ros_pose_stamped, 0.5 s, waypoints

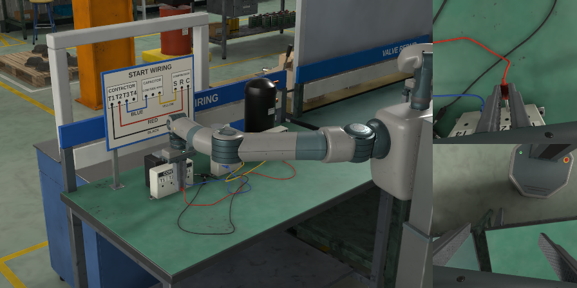R 344 -278 256, 0 0 -100, 0 100 0, 128. L 533 688 63, 0 -1 -100, -27 96 -1, 14. Base. Camera -1347 1407 1066, 84 -39 -38, -42 -91 0
right_pose: {position: {x: 0.3436, y: -0.2781, z: 0.2561}, orientation: {x: 0.000, y: -1.000, z: 0.000, w: 0.001}}
right_gripper: {position: 0.1280}
left_pose: {position: {x: 0.5328, y: 0.6884, z: 0.0630}, orientation: {x: -0.138, y: 0.990, z: -0.003, w: 0.000}}
left_gripper: {position: 0.0137}
base: {forward: 0.0000, left: 0.0000, turn_left: 0.000}

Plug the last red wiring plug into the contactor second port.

right_pose: {position: {x: 0.3428, y: -0.2781, z: 0.2564}, orientation: {x: 0.000, y: -1.000, z: -0.001, w: 0.001}}
left_pose: {position: {x: 0.5399, y: 0.6909, z: 0.0577}, orientation: {x: -0.137, y: 0.991, z: 0.001, w: 0.003}}
left_gripper: {position: 0.0000}
